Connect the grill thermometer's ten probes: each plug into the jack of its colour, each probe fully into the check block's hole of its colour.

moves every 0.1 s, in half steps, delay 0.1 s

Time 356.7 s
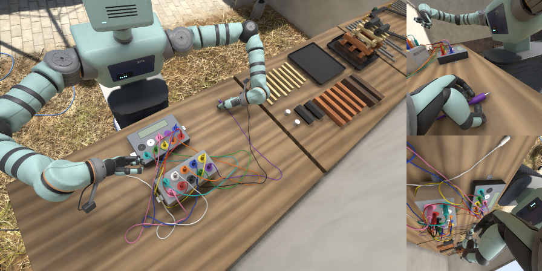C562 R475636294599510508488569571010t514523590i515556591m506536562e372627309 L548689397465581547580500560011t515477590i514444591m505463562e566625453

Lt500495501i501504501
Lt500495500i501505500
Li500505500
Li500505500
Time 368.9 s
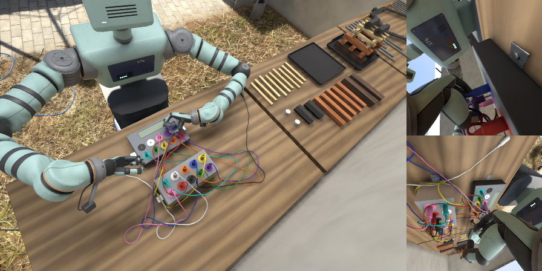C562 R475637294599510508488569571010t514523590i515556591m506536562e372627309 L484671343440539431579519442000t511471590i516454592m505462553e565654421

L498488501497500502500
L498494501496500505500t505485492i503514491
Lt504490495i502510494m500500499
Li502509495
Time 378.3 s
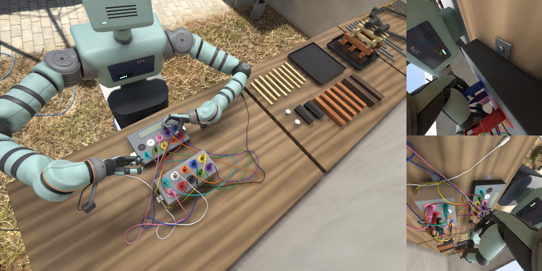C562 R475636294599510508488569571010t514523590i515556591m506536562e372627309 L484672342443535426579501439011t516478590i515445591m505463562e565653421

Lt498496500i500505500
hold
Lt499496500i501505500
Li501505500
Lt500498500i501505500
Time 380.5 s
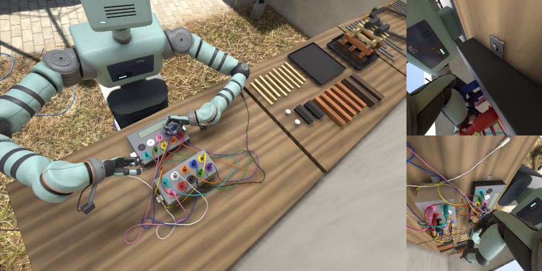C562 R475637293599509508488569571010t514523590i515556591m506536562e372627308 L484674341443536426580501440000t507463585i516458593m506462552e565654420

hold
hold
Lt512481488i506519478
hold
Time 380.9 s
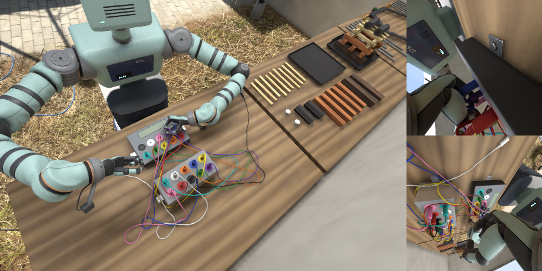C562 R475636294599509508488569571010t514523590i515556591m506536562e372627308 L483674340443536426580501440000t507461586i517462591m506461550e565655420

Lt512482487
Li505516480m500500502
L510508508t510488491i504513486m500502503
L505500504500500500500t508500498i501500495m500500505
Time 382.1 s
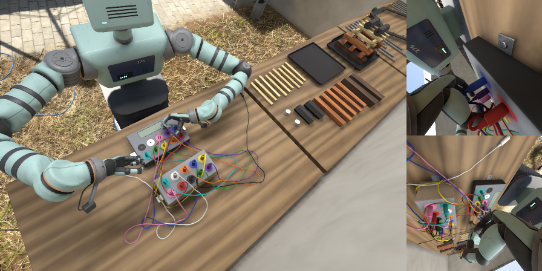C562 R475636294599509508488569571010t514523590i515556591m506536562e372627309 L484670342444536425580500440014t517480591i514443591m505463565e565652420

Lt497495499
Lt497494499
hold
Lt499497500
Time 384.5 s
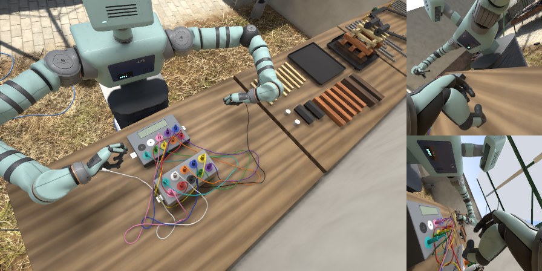C562 R456651305567570526543436563010t514523590i515556591m506536562e356629314 L557673387480596521598517514011t514477591i515445591m505464563e568626447

R476516514552518527500 L594528560552482491500
R476520514551518526500 L576526552540488492500
R474522515550520527500 L552522542524494493500
R476524514539516522500 L528514527511498495500
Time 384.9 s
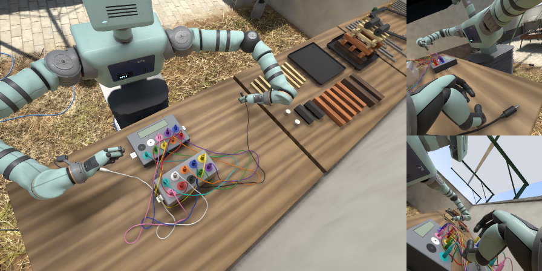C562 R451656308557568545564428527010t514523590i515556591m506536562e351628317 L577679400480583552595503531011t514477591i515445591m505464563e568629441

R477526513525508512500
R484518508512504507500
hold
R498500501 L498498501
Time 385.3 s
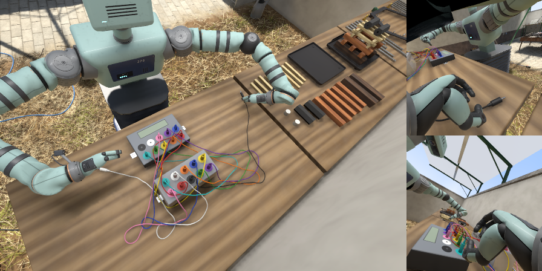C562 R446661311554564555574433506010t514523590i515556591m506536562e347628320 L580681403481581556595500532011t514477591i515445591m505464563e568629440

hold
hold
L493504514
L488512532
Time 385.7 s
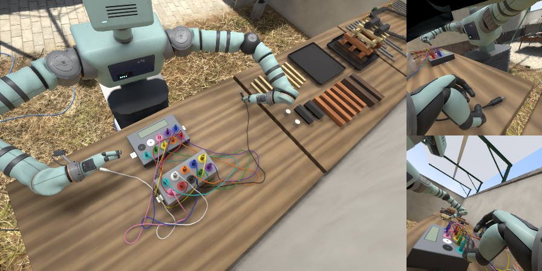C562 R446661311554564555574433506010t514523590i515556591m506536562e347628320 L580681403482581556595500532011t514477591i515445591m505464563e568629439

L486522541
L486530541500498500500
L489528529
L493522514
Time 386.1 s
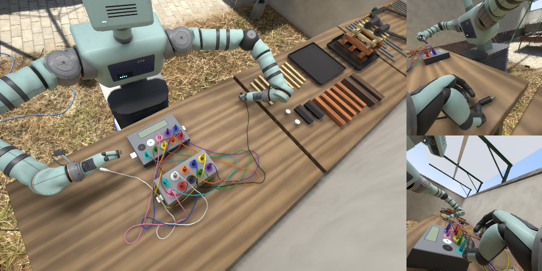C562 R446661311554564555574433506010t514523590i515556591m506536562e347628320 L578686411481581556595500532011t514477591i515445591m505464563e568629447

L496512505
L498502501
hold
Li499499501
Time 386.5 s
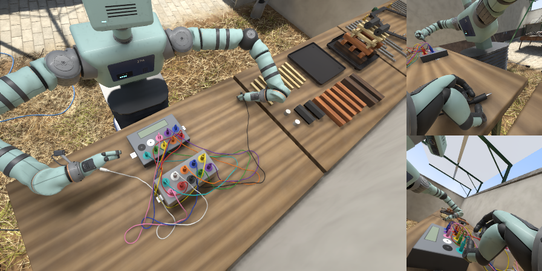C562 R446661311554564555574433506010t514523590i515556591m506536562e347628320 L577689412481581556595500533010t515477590i515445591m505464562e568630448

Lt499499500i499500501
Lt499495500i500504501
hold
Lt500496500i501504500
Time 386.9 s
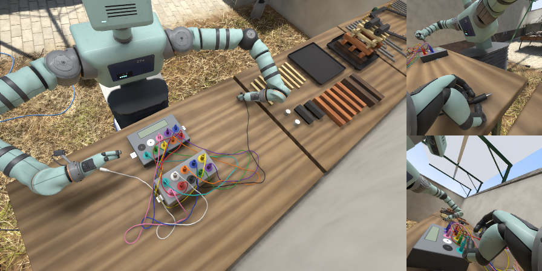C562 R446661311554564555574433506010t514523590i515556591m506536562e347629320 L577689412481581556595500533009t515476590i515445591m505464562e568630448

Li500505500
Lt500498500i500505500
Lt499503500
Lt500498499i501503499
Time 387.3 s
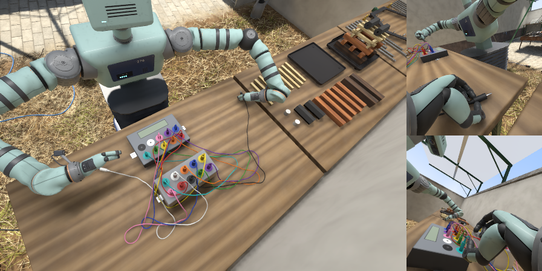C562 R446661311554564555574433506010t514523590i515556591m506536562e347629320 L577689412481581556595500533003t515473590i515450591m505464562e568630448

Lt501490495i502510494m500500498
Lt502483491i503515490m500500497
Lt502483491i503515490
L497480499i503515491m500500497
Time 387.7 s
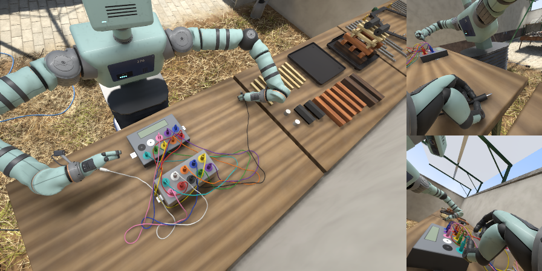C562 R446661311554564555574433506010t514523590i515556591m506536562e347629320 L577690412481581556595500533001t515472589i516453590m505463561e568630448

L493452493497500499500m500500497
L475430474489502498500t501486493i502513492
L450424452480506499500t501490496i502509495m500500497
L431428438473506499500t500492496i501508496
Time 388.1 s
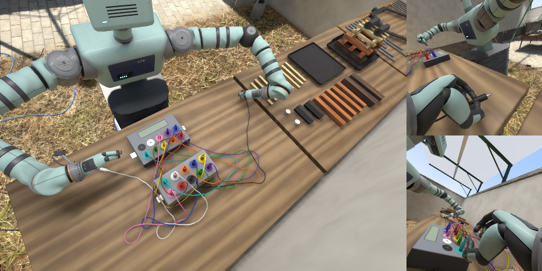C562 R446661311554564555574433506010t514523590i515556591m506536562e347628320 L575681409482583553595500532001t515471590i516453591m505463557e567626450

L422438432469506497500t501490494i500510494m500500497e496478501
L416448429464508498500t502488493i500511493
L412454427463508499500t502486492i501513492m500500498
L410458428460508498500t503484491i501514490m500499498
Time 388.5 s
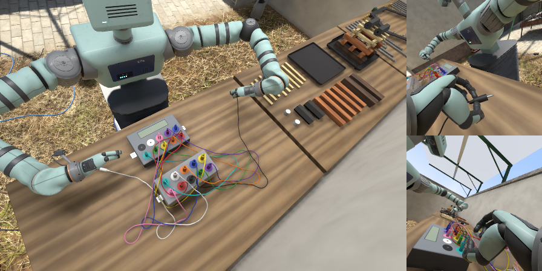C562 R446661311554564555574433506010t514523590i515556591m506536562e347629320 L559668394487593533597504525001t514472590i517453591m505463554e566621451

L407464428457508498500t503483490i504515490
L406468429456508499500
L406470429454510500500i503515490
L406472429453510498500
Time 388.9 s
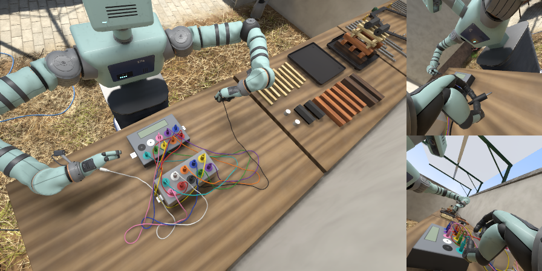C562 R446661311554564555574433506010t514523590i515556591m506536562e347629320 L539661377491600504598508516001t515471590i515453591m505462553e566621449

L403476428453510498500
L403478428453510498500e506512448
L401482429453510498500e504512442
Re505498497 L400486430454508497500
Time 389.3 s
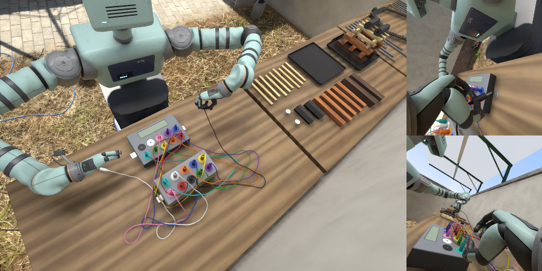C562 R446661311554564555574433506010t514523590i515556591m506536562e347629320 L518655360493595471599509505001t515471590i516453591m505462553e568623440

L401488429454508497500
R499496503 L401490432454510497500
L399498433457510498500
L397504434460510498500
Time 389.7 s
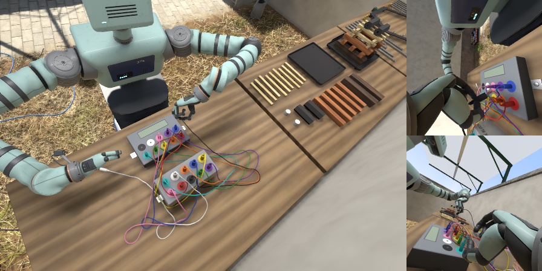C562 R446661311554564555574433506010t514523590i515556591m506536562e347628320 L496653343492581442600506495001t516471590i516453591m505462553e567626423

L397510437462508497500
L397522441464506498500
L400536449467508498500
L418548469477506499500
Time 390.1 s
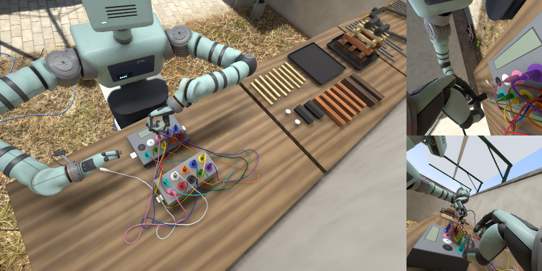C562 R446661311554564555574433506010t514523590i515556591m506536562e347628320 L474655328490563423599502488001t516471590i516453591m505462553e559630402

L444554489486502500500
L471546500
L491530504t502484491
L498516504t501489494i502511493
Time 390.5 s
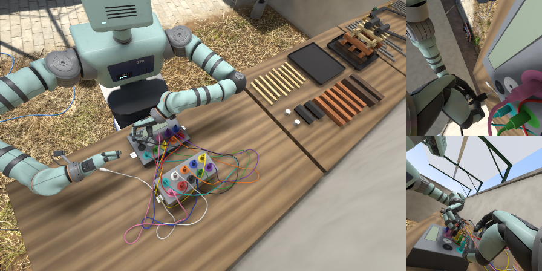C562 R446661311554564555574433506010t514523590i515556591m506536562e347628320 L461666324488553416599500485001t516471590i516453591m505462553e552643391

L499508503t501493497i501507496
L499504503t501494497
hold
hold
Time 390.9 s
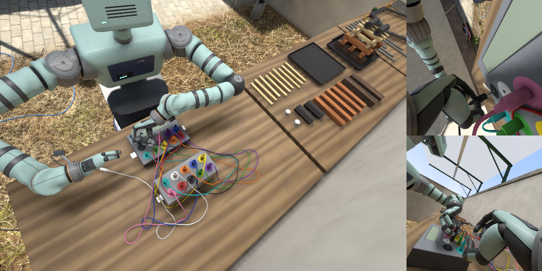C562 R446661311554564555574433506010t514523590i515556591m506536562e347628320 L461669324488553416599500485002t516471590i516453591m505462553e552646391

hold
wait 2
L502496503
hold
hold
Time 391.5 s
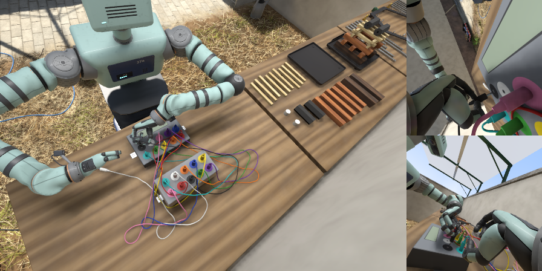C562 R446661311554564555574433506010t514523590i515556591m506536562e347628320 L461669324488553416599500485002t516472590i516453591m505462553e552646392

hold
L499498503
L499500506
L499502506
L501504504
L499506503e500498500
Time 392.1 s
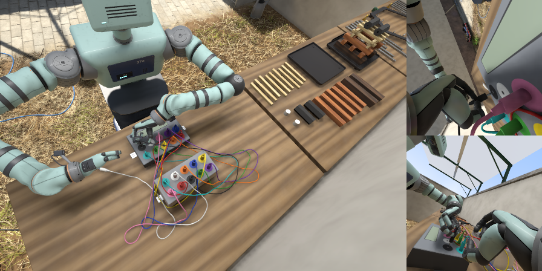C562 R446661311554564555574433506010t514523590i515556591m506536562e347628320 L461669324488553416599500485002t516472590i516453591m505462553e552646392

L499506503
hold
L501500504
hold
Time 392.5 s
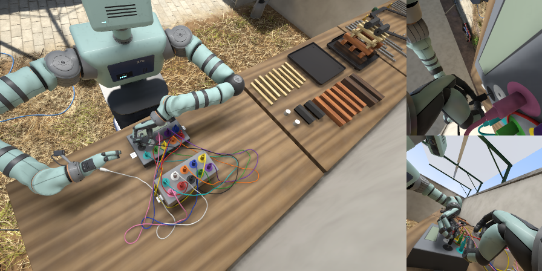C562 R446661311554564555574433506010t514523590i515556591m506536562e347628320 L461671324488553416599500485002t516472590i516453591m505462553e552646392

hold
L503502501t500492497
L503504501t500489495i502510494
L503504501t501486493i503513492
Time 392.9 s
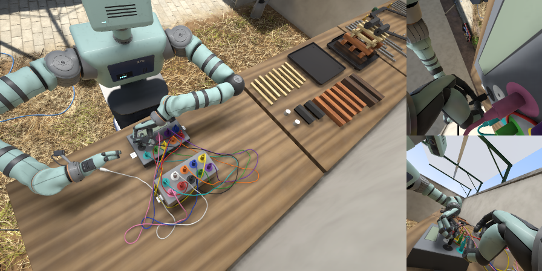C562 R446661311554564555574433506010t514523590i515556591m506536562e347628320 L461671324488553416599500485002t516472590i516453591m505462553e552646392

L503504501t502484491i504515490
L503506501t502482489i504517487
L504510502t503480487i505519485
L504514502t503478485i505521483
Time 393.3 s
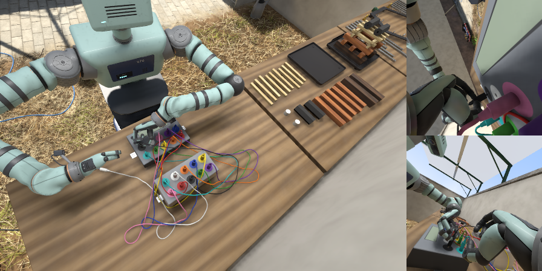C562 R446661311554564555574433506010t514523590i515556591m506536562e347628320 L461672324487553416599500485001t515471590i515452591m505462553e552647392

L504516502t503479486
L504514502
L506516501
L506516501
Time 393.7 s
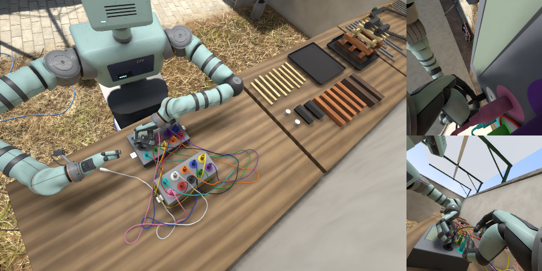C562 R446661311554564555574433506010t514523590i515556591m506536562e347628320 L461674324487553416599500485000t515470589i515452591m505462553e552649393

L506516501502500499500
hold
hold
hold
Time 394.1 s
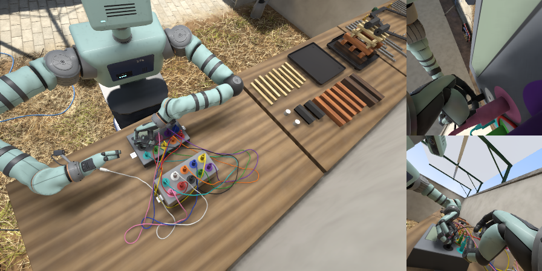C562 R446661311554564555574433506010t514523590i515556591m506536562e347628320 L461675324487553416599500485000t513469589i515451592m505462553e552649393

L503506501500500500500t503489494i503513492
R503498501500498500500 L501500502t501500500i500501500
R501502497496488505500 L501500502t500501500i500499500
R498508494492478513500 L501496502t500502500i500499500
R498514494488466518500 L501478509t500502500i500499500
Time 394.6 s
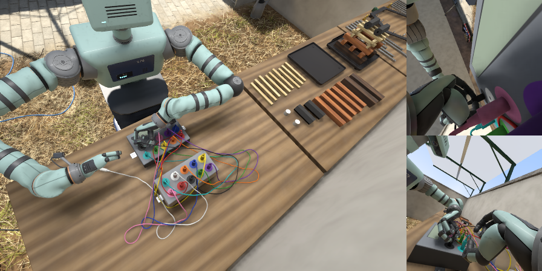C562 R445662310548567557575435512010t514523590i515556591m506536562e349628319 L461675324487553416599500485002t513471589i515449592m505462553e553650393

R500516493484456523500 L507454514497502499500t500503500i500498500e511460505
R500518493481452525500 L531432517493506493500t500505501i499495500m500501504
R499516496481450525500 L560424517487510487500t501504501m500500505
R499514496482450527500 L581428513478516479500m500500505
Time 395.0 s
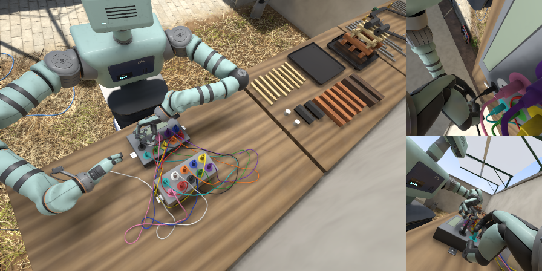C562 R444667308516579559575451545010t514523590i515556591m506536562e361629312 L466664327487550415598496482007t513474589i515446592m505463554e556641395

R499516496482450527500e591488477 L597434507470522470500t501502501m500500505
R498516497481450525500e591486481 L602440504465526466500m500500505
R498516497481448525500e591484489 L602444504463528463500m500501504
R498518497481448525500e593480495 L603448502463530463500
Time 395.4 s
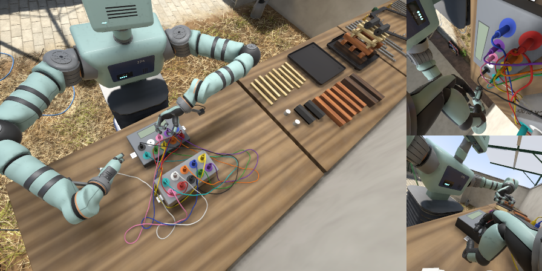C562 R442672306479586547559473576010t514523590i515556591m506536562e379627307 L487650328481533407590468470011t514477590i514444592m505463561e563624412

R498518497481450525500e588482501 L605450501464530464500m500500501
R495520496481450525500 L606454503465526466500
R491524497484454523500 L602458501470522470500
R489526498488466515500 L582472500479514480500
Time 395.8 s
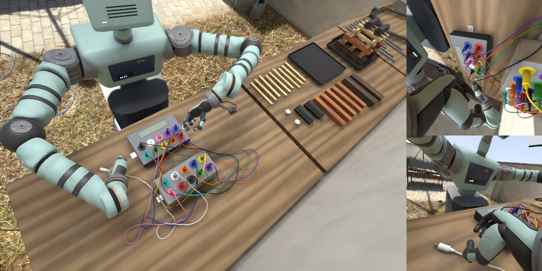C562 R441676304449584521530494595010t514523590i515556591m506536562e396622307 L510639328467514407570438466011t514477590i514444592m505463562e567626426

R487524499492480510500 L558488500489508491500
R488514501 L529496500
R494504502 L507498500499500498500
R497498502499498498500
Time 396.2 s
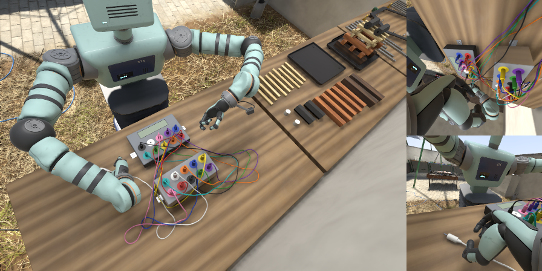C562 R439681302442580510517500598010t514523590i515556591m506536562e402622308 L521636327463509408564431467011t514477590i514444592m505463562e568627430

hold
R498498504500500500500
hold
L496498501
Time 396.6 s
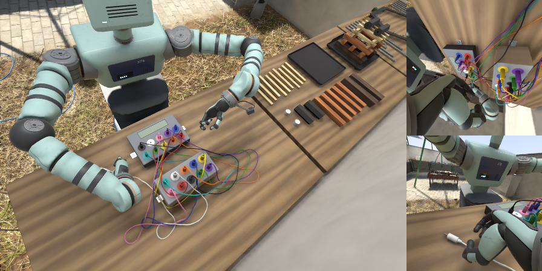C562 R439681303442581510517500599010t514523590i515556591m506536562e402622308 L521636327463509408564430467011t514477590i514444592m505463562e568627430

L494498499
hold
L498498501
hold
hold
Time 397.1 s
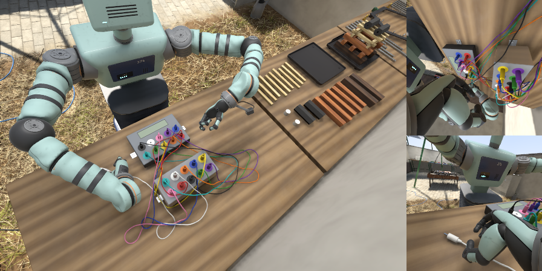C562 R439681303442581510517500599010t514523590i515556591m506536562e402622308 L520636327463509408564431467011t514477590i514444592m505463562e568627429

R479506505
R461518507
R454526507
R458530506
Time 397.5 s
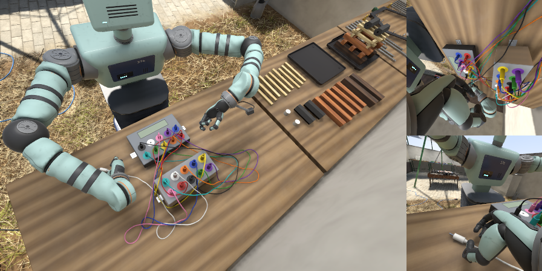C562 R433684303442581510517500599010t514523590i515556591m506536562e398623307 L521636327463509408564431467011t514477590i514444592m505463562e568627429

R475528505
R488520503
hold
hold
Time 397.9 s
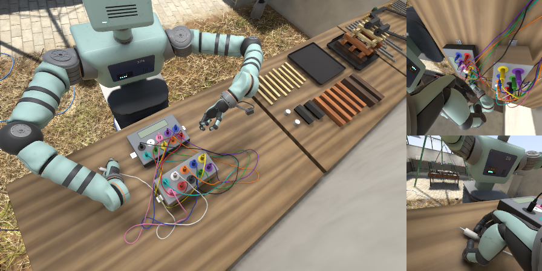C562 R429689304442581510517500599010t515523590i515556591m506536562e393626306 L520636327463509408564431467011t514477590i514444592m505463562e568627429

hold
R498500501t500502501i500498501
Rt500505501i500496501
hold
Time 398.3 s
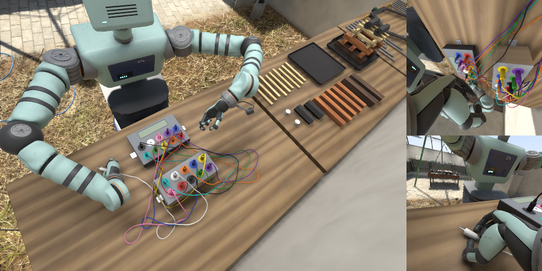C562 R429689304442581510517500599010t515524590i515555591m506536562e394626306 L520636327463509408564431467011t514477590i514444592m505463562e568627429

Ri501495500
Ri500495500
Ri500495500
Rt499497500i500499500
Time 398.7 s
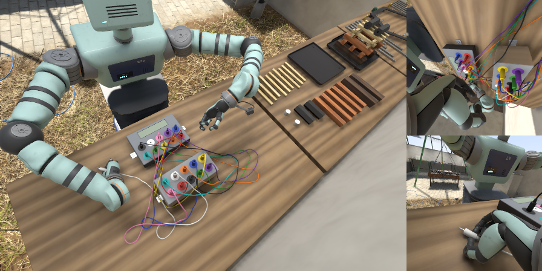C562 R429689304442581510517500599003t515528591i515550592m506536562e394626306 L521636327463509408564431467011t514477590i514444592m505463562e568627429

Rt500504497i501494497m500500499
Rt501512493i503489493m500500497
Rt501517490i503485490
R499496503t501515492i501487491m500500497
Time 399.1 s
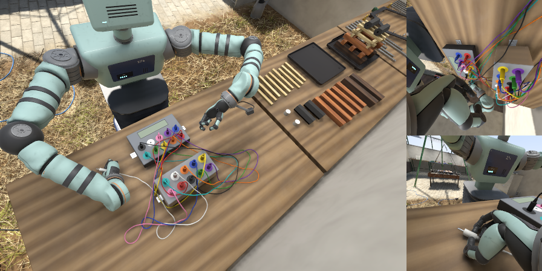C562 R429690304442581510517500599001t516528589i520547591m506536560e394626306 L520637327463510408564431467011t514477590i514444592m505463562e568627429

R499482503t502516491i498486491m500500497
R506466501501500494500t503514493i500487492
R523446506503496479500t503510496i501491496m500500497
R539432512503492462500t502506498i501494498
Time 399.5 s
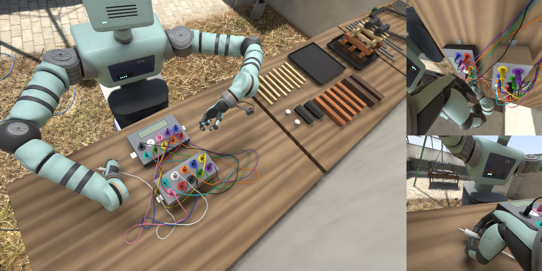C562 R430685304445583510516499599000t515529589i516547590m506536557e393624306 L520636327463509408564431467011t514477590i514444592m505463562e568627429

R546434517505490451500t502507497i500492497m500500497
R547440523505488443500t502509495i499490494
R547448526504486442500t502511495i501488493
R544454526506486441500t502513493i502487491m500501499
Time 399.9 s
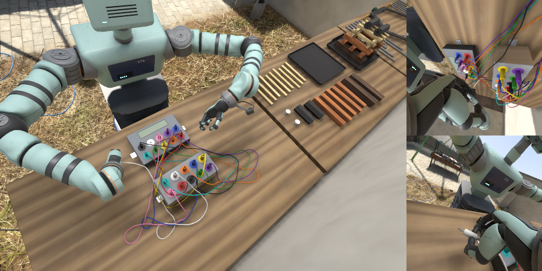C562 R442672308480598509505492600001t515529590i516548592m506536554e387619307 L520636327463509408564431467011t514477590i514444592m505463562e568627429

R542458527506488441500t502515492i502486490m500501499
R542460530506488441500t502516491i503485490
R544464533506488441500i503485490m500501499
R545468535506486441500
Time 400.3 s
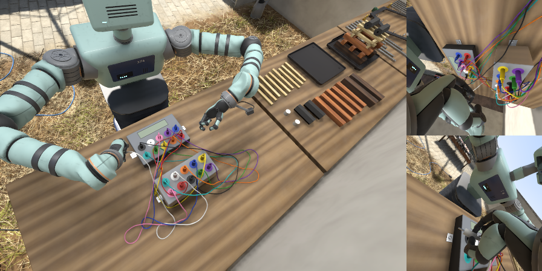C562 R454663314524596513491489599000t515529589i516547591m506537553e380620308 L520636327463509408564431467011t514477590i514444592m505463562e568627429

R545472537507486439500e484524498
R548480542507488439500
R549496551506488441500
R544516557505486443500
